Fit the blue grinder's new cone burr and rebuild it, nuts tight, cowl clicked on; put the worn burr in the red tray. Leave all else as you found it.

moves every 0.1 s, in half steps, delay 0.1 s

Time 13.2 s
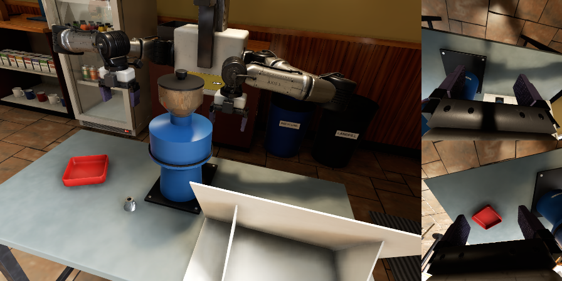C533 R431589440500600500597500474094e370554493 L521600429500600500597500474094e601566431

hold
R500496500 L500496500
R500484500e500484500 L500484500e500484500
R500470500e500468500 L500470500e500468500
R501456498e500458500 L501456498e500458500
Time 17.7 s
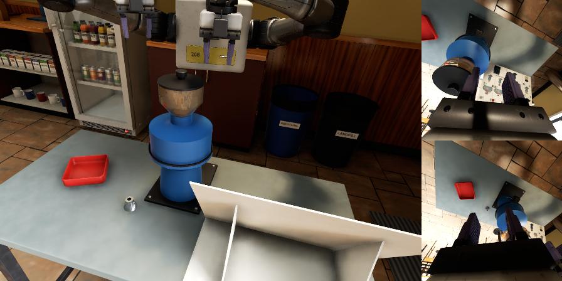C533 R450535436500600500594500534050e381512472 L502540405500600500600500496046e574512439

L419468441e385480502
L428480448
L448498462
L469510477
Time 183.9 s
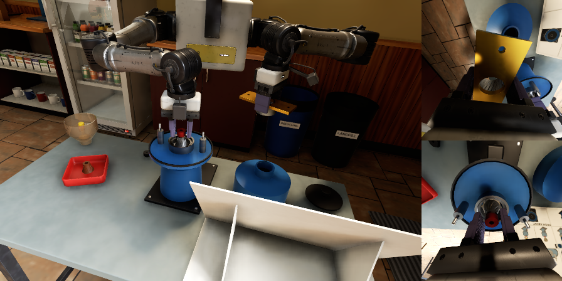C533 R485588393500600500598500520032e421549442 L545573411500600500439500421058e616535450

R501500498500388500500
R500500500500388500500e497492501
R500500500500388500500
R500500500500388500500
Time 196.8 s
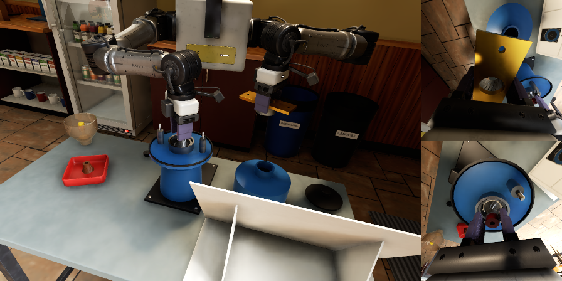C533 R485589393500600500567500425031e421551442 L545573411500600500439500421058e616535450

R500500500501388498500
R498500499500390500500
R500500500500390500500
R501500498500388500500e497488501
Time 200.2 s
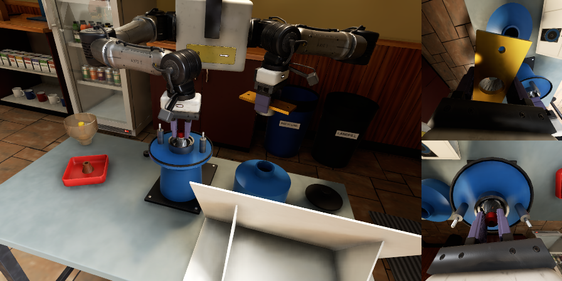C533 R486588393500600500404500527022e421546442 L545573411500600500439500421058e616535450

R498500499500610500500
R498500499500612500500
R498500499500612500500
R498500499500610500500
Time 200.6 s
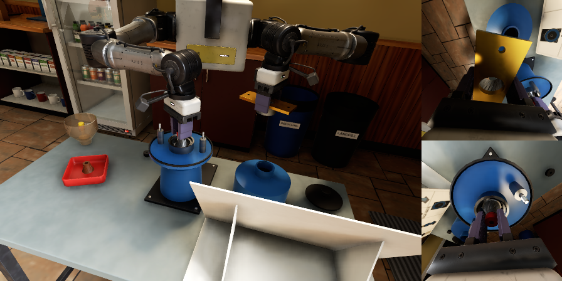C533 R486589393500600500455500589022e421547442 L545573411500600500439500421058e616535450

R497500501500610500500e500502500
R497502501500612500500
R497502501500612500500
R497502501500612500500e501500498
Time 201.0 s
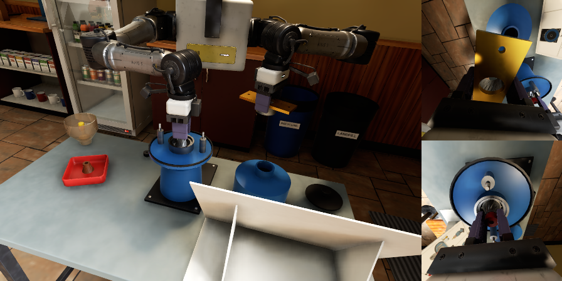C533 R486589393500600500535500594022e421548442 L545573410500600500439500421058e616534450

R497502501500610500500
R498502503500610500500
R498502503502608501500
R498502503502592501500
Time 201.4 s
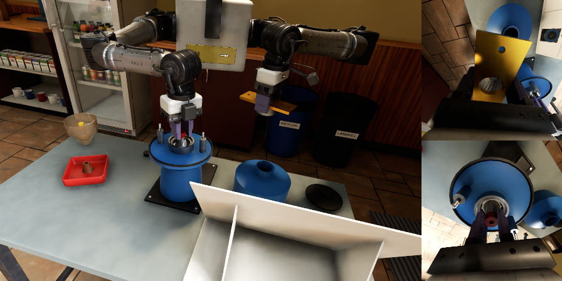C533 R486589392500600500593500538022e421549442 L545573410500600500439500421058e616535450

R498502503500574500500
R498500503500556500500
R501500503502544501490e499498502
R501500503502538501500
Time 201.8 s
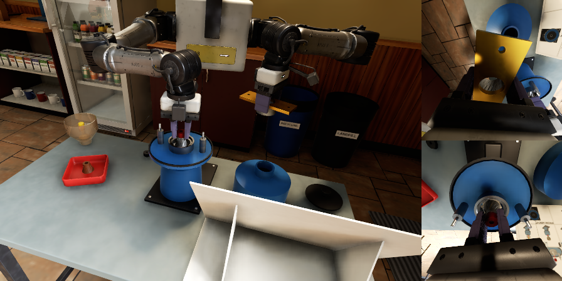C533 R485589392500600500599500487022e421550442 L545573410500600500439500421058e616535450

R501500503500536500500
R501500503500536500500
R501502503501538498500
R501502503501538498500
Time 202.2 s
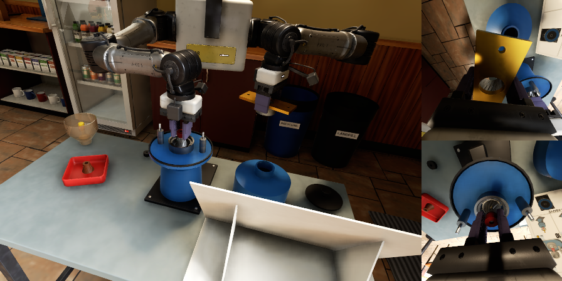C533 R485589392500600500592500461022e421551442 L545573410500600500439500421058e616535450

R500500500500490500500
hold
hold
hold
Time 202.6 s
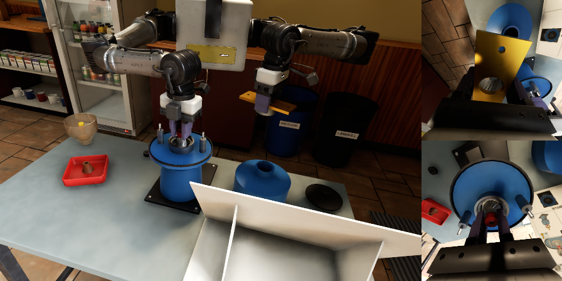C533 R485589392500600500592500461022e421551442 L545573411500600500439500421058e616535450

hold
R500500500500516500500
R500500500500530500500
R500500500500524500500
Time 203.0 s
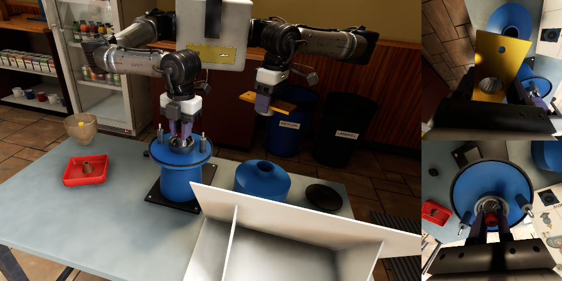C533 R485589393500600500588500453022e421551442 L545573411500600500439500421058e616535450

hold
hold
R500500500500504500510
hold
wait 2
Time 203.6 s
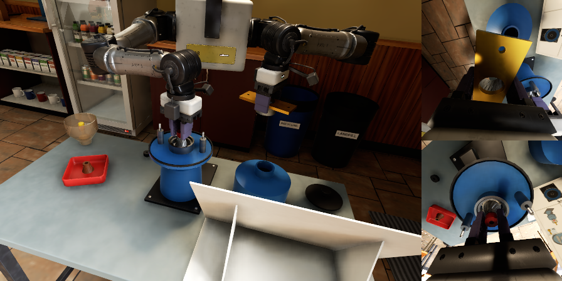C533 R485589393500600500586500449024e421551442 L545573411500600500439500421058e616535450

hold
hold
R500496500
R500480500
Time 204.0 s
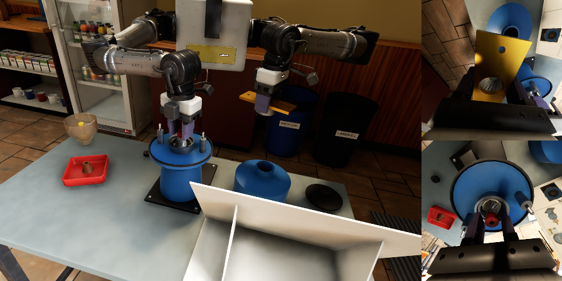C533 R485588393500600500586500448032e421551443 L545573411500600500439500421058e616535450

R500460500
R497448505499500502500
R488450516e482468503
R468472542497498501500
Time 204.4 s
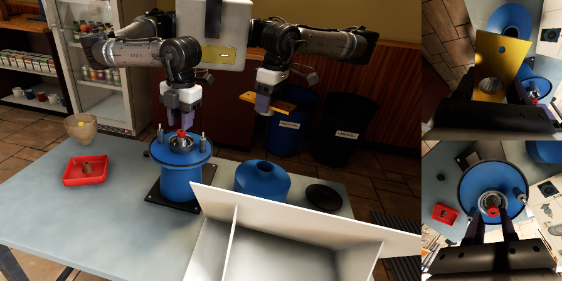C533 R484579394499600499586500448032e420546443 L545573410500600500439500421058e616535450

R447498566496498502500
R436522581495498504500
R435536582491498507500
R436550581490496506500
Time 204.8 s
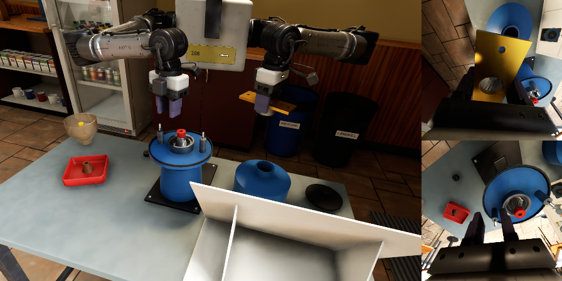C533 R472582410496600494586500450032e402549450 L545573411500600500439500421058e616535450

R440558578489496507500
R443566573489496507500
R446574568489496507500
R450582561490496506500e446530552
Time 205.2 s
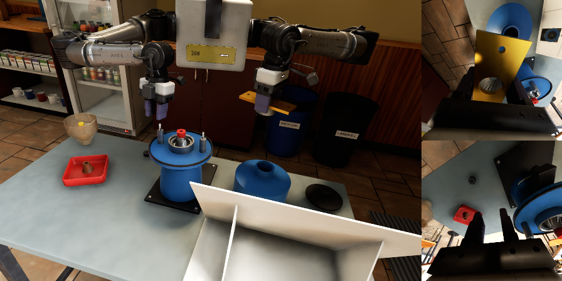C533 R459596426492598485588500453032e387556461 L545573411500600500439500421058e616535450

R459588555490496506500
R468588542492498505500
R478584529496498502500
R487566513497498501500
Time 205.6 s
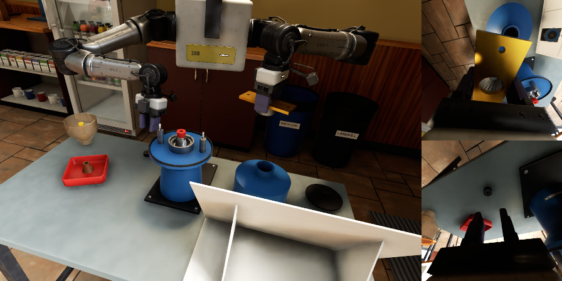C533 R452614436489597479589500454032e380564470 L545573411500600500439500421058e616535450

R494546506
R497528501499500502500
R500516500
R501506498
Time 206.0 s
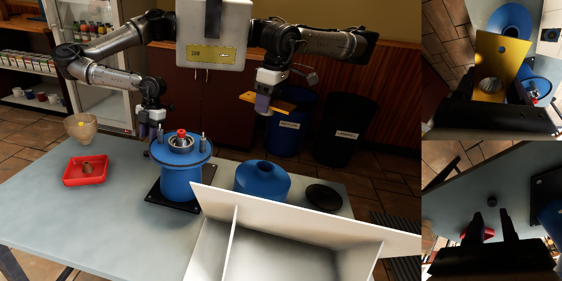C533 R451622437488597478589501455032e380568472 L545573411500600500439500421058e616535450

hold
hold
hold
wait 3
R499516497
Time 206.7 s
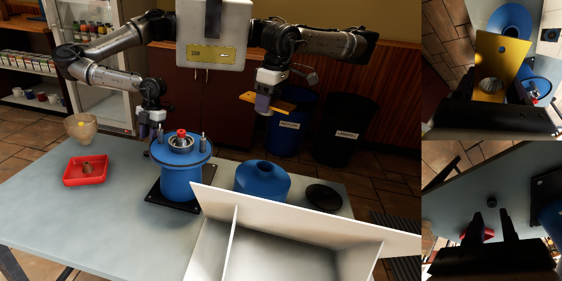C533 R451622436488597478589501455032e380568472 L545573411500600500439500421058e616535450

R499530495
R497538494
R496536491e503510502
R496534491e502508501
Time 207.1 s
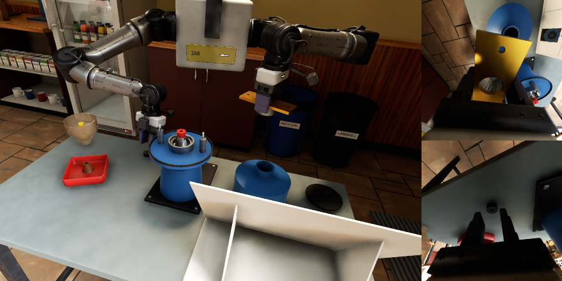C533 R451629435488597478589501455032e381571472 L545573411500600500439500421058e616535450

R498530492e504510500
R499528495
R499522495498500499500
R498516496
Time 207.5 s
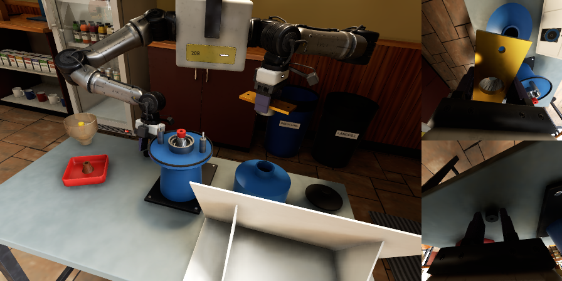C533 R450635434488597478589500455032e381573473 L545573411500600500439500421058e616535450

R498510496
hold
hold
R500498500500500500486
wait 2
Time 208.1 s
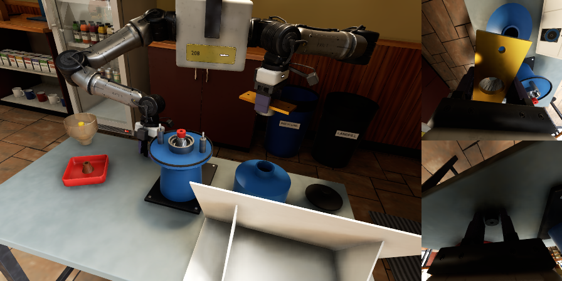C533 R450636434488597478589500455032e381573473 L545573411500600500439500421058e616535450

R501500498
hold
hold
R500500500500500500492
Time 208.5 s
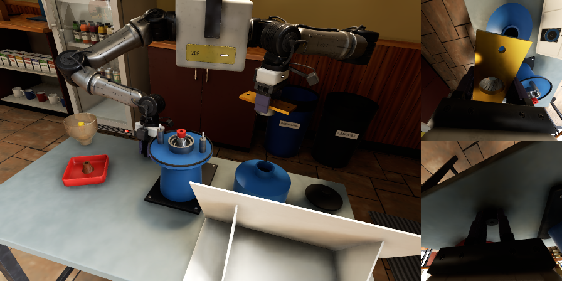C533 R450636433488597478589500455023e381573473 L545573411500600500439500421058e616535450

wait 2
R500498500
R500496500
R501500498
R501504498
hold
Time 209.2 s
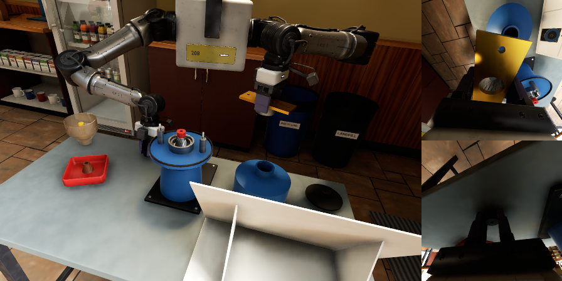C533 R450636433488597478589500455023e381573473 L545573411500600500439500421058e616535450

hold
hold
R500502500500500500510
R500502500500500500508
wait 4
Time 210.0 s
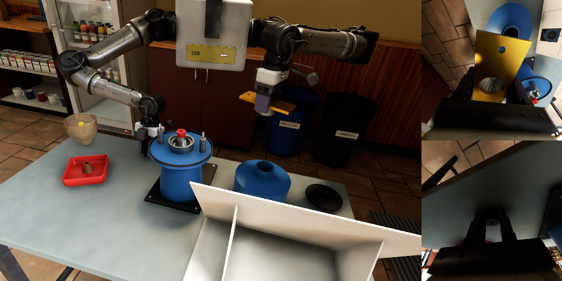C533 R450637434488597478589500455031e381574473 L545573411500600500439500421058e616535450

R501488498 L489496496
R501470498 L468494491500496500500
R499460497500494500500 L439490481500492500500
R498466499502486501500 L412486472500488500500
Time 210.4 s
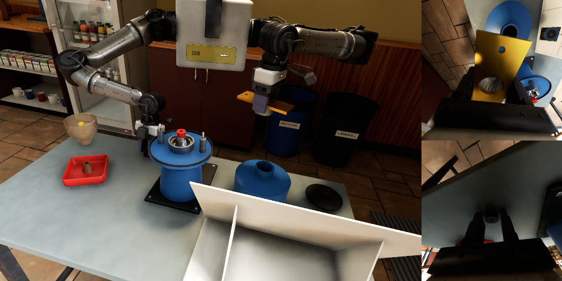C533 R450633434489597478589500455031e381571473 L540572409500600500441500420058e610534446

R498478499503464499500 L395486466500484500500
R501490498505434499500e482470508 L390488466500478500500e393486460
R503496499505412499500e480466507 L388492466499472502500e393486465
R504496500507400500500 L386494465497470501500e386488472
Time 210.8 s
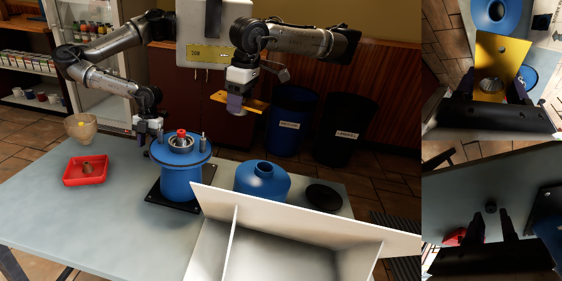C533 R450629433497597478599501490031e377566474 L518570402500600501452501412058e588532437

R503496502508396502500 L389500464498472499500e385498479
R502496501506396501500 L390506466500476500500e381502485
R502496501505396503500 L402518470499482502500e395508494
R501498503506396506500 L424530476499488502500e415516499
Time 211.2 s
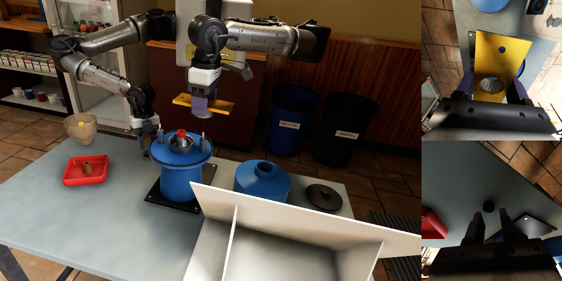C533 R451628434511598486579500562031e375559474 L494572395500600501470501405058e563533434

R503496502503396506500 L455542485e449520500
R502498501503396506500 L483552493
R500498500500396507500 L499552497498498499500
R500498500500394507500 L501544498
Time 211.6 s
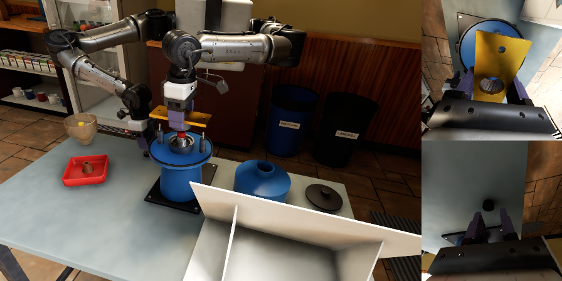C533 R451627434512599498513500599031e377555471 L486581393500600500474500404058e556538434

R498498499499394506500 L500534500500500500500
R497498498496396507500 L500520500
R497498498496396507500e512484484 L500510500
R497500498494394506500
